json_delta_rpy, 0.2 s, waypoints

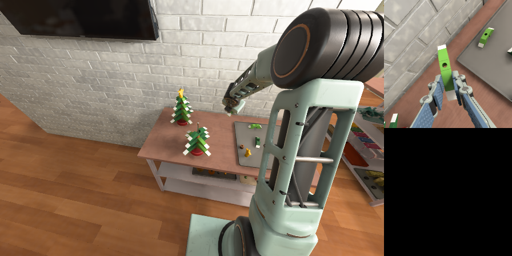R 664 -4 205, 63 -19 -76, -53 -82 -24, 20. Base. Camera 0 147 687, 70 11 -71, 15 -99 0

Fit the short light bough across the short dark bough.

{"arm": {"position": {"x": -13.4, "y": 17.9, "z": 15.4}, "rotation": {"roll": 0.4, "pitch": -0.2, "yaw": 9.3}, "grip": 0.00}, "base": {"forward": -0.1, "left": 0.2, "turn_left": 0.0}}
